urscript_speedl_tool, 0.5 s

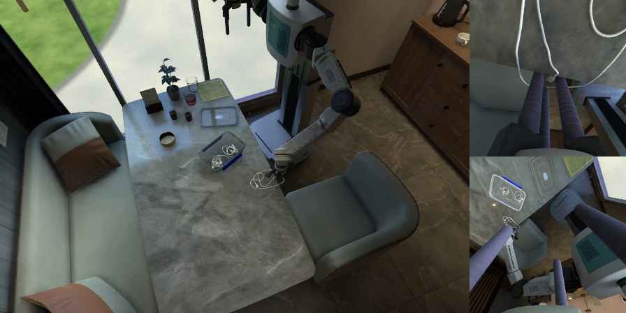R -36 780 1252, 0 100 0, -51 0 86, 116. L 193 1477 804, 0 100 0, -71 0 71, 25. Camera 2218, -4 84 54, 100 5 0

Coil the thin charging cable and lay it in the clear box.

speedl(in_tool([0.000, 0.000, 0.000, 0.00, 0.00, 0.00]), a=5) # right
rq_move(0) # right
speedl(in_tool([0.005, 0.003, 0.001, -0.02, -0.01, 0.00]), a=5) # left
rq_move(240) # left
